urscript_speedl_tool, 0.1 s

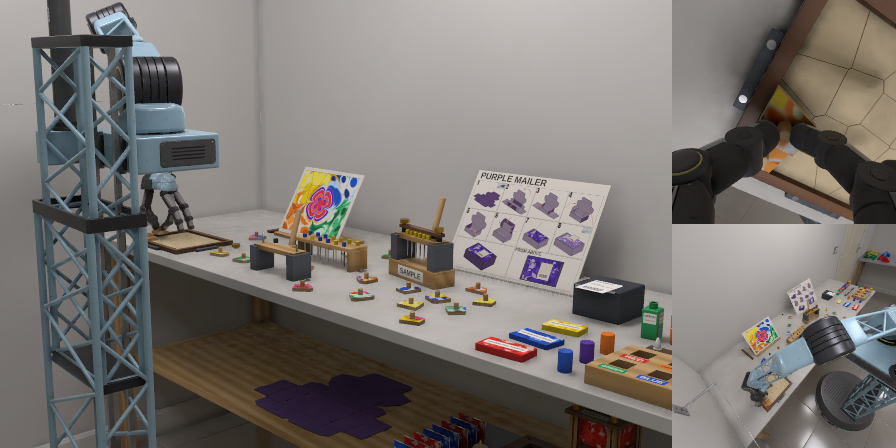R -574 528 2739, -1 100 0, 94 0 -35, 7, tips 0 -16 176, 30 96 176, 0 14 178, -30 96 176. Camera 583, 0 19 98, 100 0 0

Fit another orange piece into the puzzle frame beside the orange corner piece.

speedl(in_tool([-0.001, 0.005, 0.007, 0.00, 0.00, 0.09]), a=5)
rq_move(255)
set_thumb([0.000, 0.000, 0.000])
set_index([0.000, 0.000, 0.000])
set_middle([0.000, 0.000, 0.000])
set_ring([0.000, 0.000, 0.000])
